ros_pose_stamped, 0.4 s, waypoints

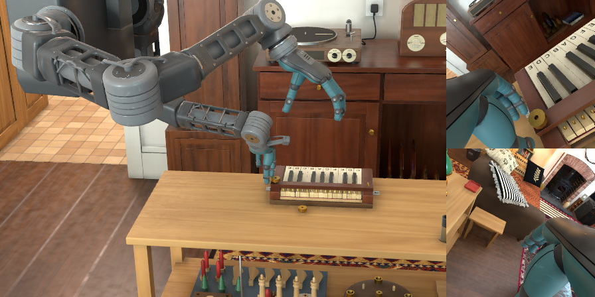R 585 -60 464, 0 0 -100, 100 0 0, 96, tips 15 -12 123, 21 106 124, 4 106 125, -13 107 122. L 342 383 75, 1 0 -100, 18 -98 0, 32, tips 14 -23 124, 23 -70 125, 7 -70 125, -10 -40 66. Base. Camera 947 -1532 1019, -33 86 -39, 94 35 -4
right_pose: {position: {x: 0.5854, y: -0.0596, z: 0.4641}, orientation: {x: -0.707, y: -0.707, z: 0.000, w: 0.001}}
right_gripper: {position: 0.0960}
right_thumb: {thumb_x: 0.0150, thumb_y: -0.0120, thumb_z: 0.1231}
right_index: {index_x: 0.0211, index_y: 0.1057, index_z: 0.1242}
right_middle: {middle_x: 0.0040, middle_y: 0.1063, middle_z: 0.1253}
right_ring: {ring_x: -0.0125, ring_y: 0.1067, ring_z: 0.1216}
left_pose: {position: {x: 0.3417, y: 0.3830, z: 0.0748}, orientation: {x: 0.996, y: 0.093, z: 0.003, w: 0.000}}
left_gripper: {position: 0.0323}
left_thumb: {thumb_x: 0.0144, thumb_y: -0.0227, thumb_z: 0.1244}
left_index: {index_x: 0.0235, index_y: -0.0700, index_z: 0.1249}
left_middle: {middle_x: 0.0066, middle_y: -0.0700, middle_z: 0.1253}
left_ring: {ring_x: -0.0099, ring_y: -0.0398, ring_z: 0.0656}
base: {forward: 0.0000, left: 0.0000, turn_left: 0.000}

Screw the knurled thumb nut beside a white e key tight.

right_pose: {position: {x: 0.5868, y: -0.0604, z: 0.4651}, orientation: {x: -0.707, y: -0.707, z: 0.000, w: 0.000}}
left_pose: {position: {x: 0.3653, y: 0.3694, z: 0.0754}, orientation: {x: 0.996, y: 0.092, z: 0.002, w: 0.000}}
left_gripper: {position: 0.0312}
left_thumb: {thumb_x: 0.0140, thumb_y: -0.0235, thumb_z: 0.1244}
left_index: {index_x: 0.0236, index_y: -0.0696, index_z: 0.1250}
left_middle: {middle_x: 0.0065, middle_y: -0.0696, middle_z: 0.1247}
left_ring: {ring_x: -0.0099, ring_y: -0.0398, ring_z: 0.0657}
base: {forward: -0.0001, left: 0.0000, turn_left: 0.000}
